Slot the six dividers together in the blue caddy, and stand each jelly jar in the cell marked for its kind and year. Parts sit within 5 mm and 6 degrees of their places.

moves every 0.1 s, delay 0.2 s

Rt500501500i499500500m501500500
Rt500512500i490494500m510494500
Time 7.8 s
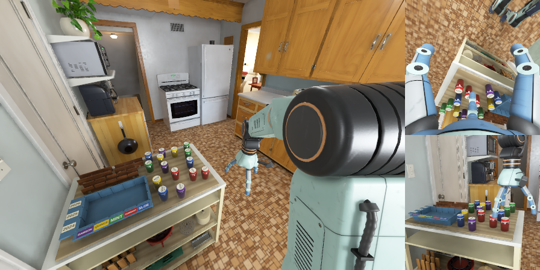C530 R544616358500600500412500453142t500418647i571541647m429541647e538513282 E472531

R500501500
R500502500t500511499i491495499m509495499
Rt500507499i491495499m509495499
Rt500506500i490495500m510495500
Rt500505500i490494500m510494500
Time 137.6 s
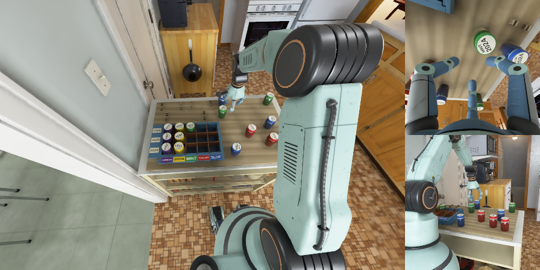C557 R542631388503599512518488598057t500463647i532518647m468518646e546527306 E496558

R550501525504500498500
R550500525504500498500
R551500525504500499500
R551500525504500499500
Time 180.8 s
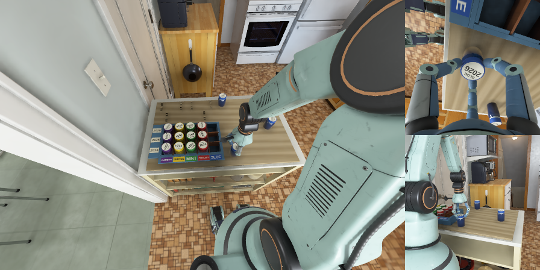C557 R539643327500600500519500598045t500469647i527516647m475514647e545508280 E496558

R500486500t500523490i473484486
R500472501m525485486
R498458503
R494452506t500521491
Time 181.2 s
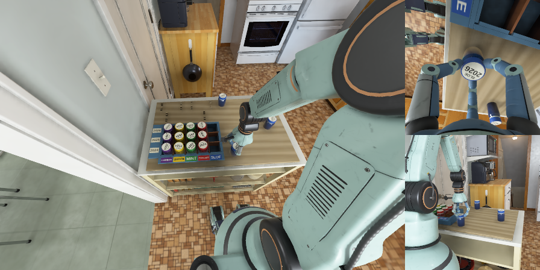C557 R539639327500600500519500598041t500472646i525516646m476514646e545506275 E496558

R484457517
R474469528
R468483537
R465495540
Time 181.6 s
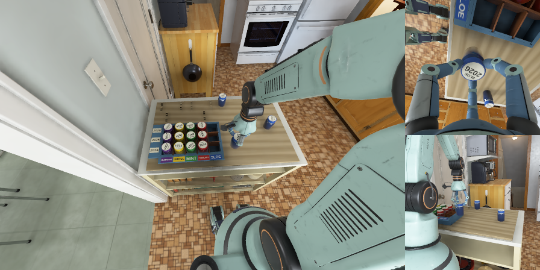C557 R534621333500600500519500598041t500472646i525516646m476514646e545503268 E496558

R463500541
R463503540
R469511534
R476519527
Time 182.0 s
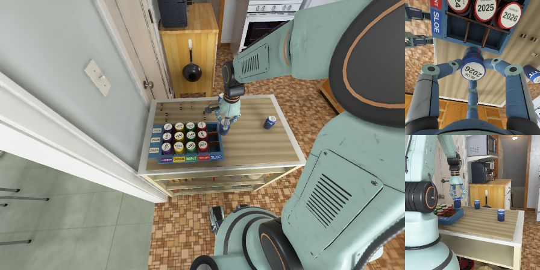C557 R520618347501600500519500598041t500472646i525516646m476514646e540507278 E496558

R487519515
R496516505
R500508500i474482486
hold
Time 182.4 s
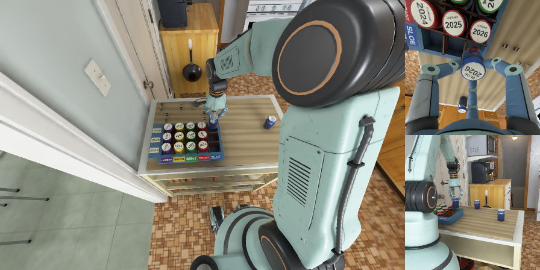C557 R510626359501600500519500598041t500472646i525516646m476514646e534516291 E496558

hold
hold
hold
R501502500500500501500
R501505499
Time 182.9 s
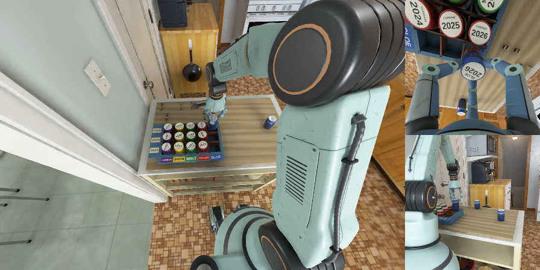C557 R510627359500600500519500598041t500472646i526516646m477514646e534516291 E496558

R501509499
R501512500
R500517500
R500521500
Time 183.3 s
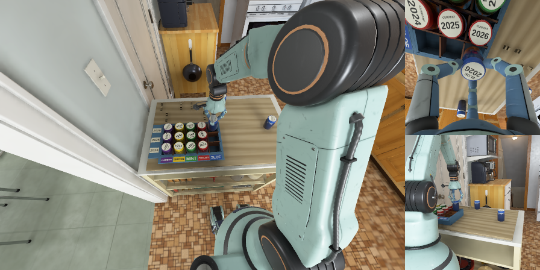C557 R510630359499600500519500598041t500472646i526516646m477514646e534517293 E496558

R500520500
R500516500
R500510500
R500505499
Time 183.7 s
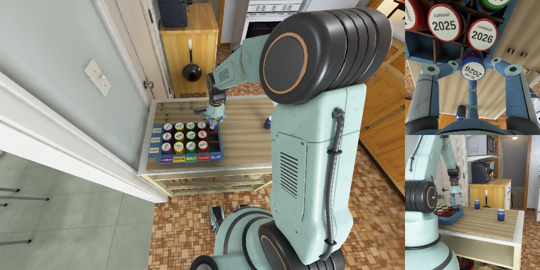C557 R510639359500600500519500598041t500472646i526516646m477514646e533521297 E496558

R500502499
hold
hold
Rt500511496i486490494m514493494
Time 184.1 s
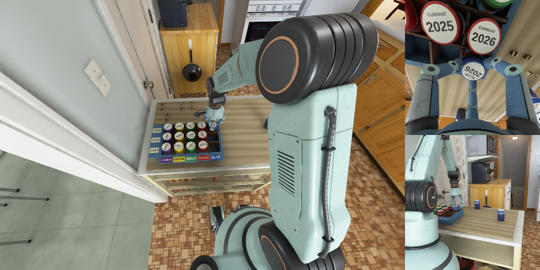C557 R510641359499600500519500598041t500472646i526516646m477514646e532521298 E496558

R501499500t500499500i499500500m500500501
Rt500498500i502501500m498501500
R501496500t500496500i503502500m496502500
R503487501t500494500i505503500m494503500
R510479502t500493500i505503500m494503500
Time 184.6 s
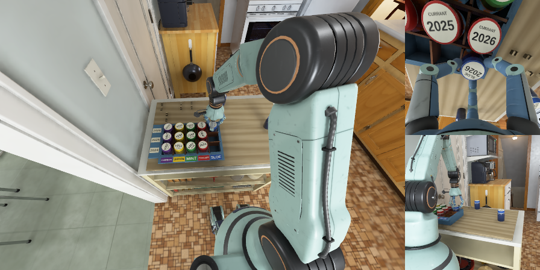C557 R510640359499600500519500598046t500469646i529517647m475515646e533521297 E496558

R526482504t500496500i503501500
R542489506i500499500
R551495508i499499500
R553498508
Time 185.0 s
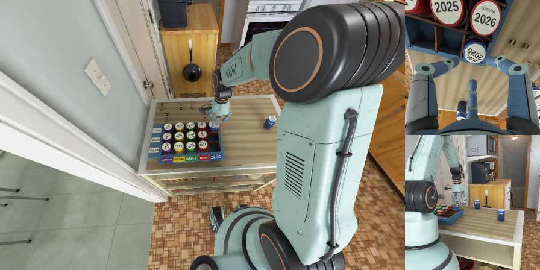C557 R521633360499600500519500598057t500463647i533519647m469518646e538517294 E496558

R552500508
R553500508
R553500508
R554500508
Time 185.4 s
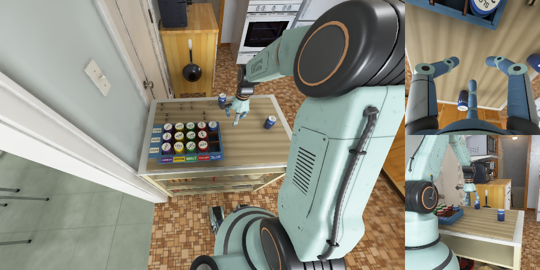C557 R544633364499600500519500598057t500463646i532518647m469518646e547517295 E496558

R553501507
R552500508
R553500508
R553501508500500499500
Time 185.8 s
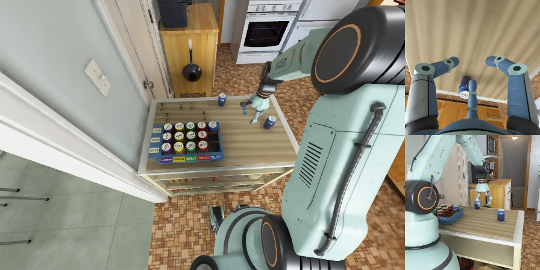C557 R564633367499600500519500598057t500463646i532518647m469518646e554519297 E496558

R551501507
R545500506
R534500505
R521500503
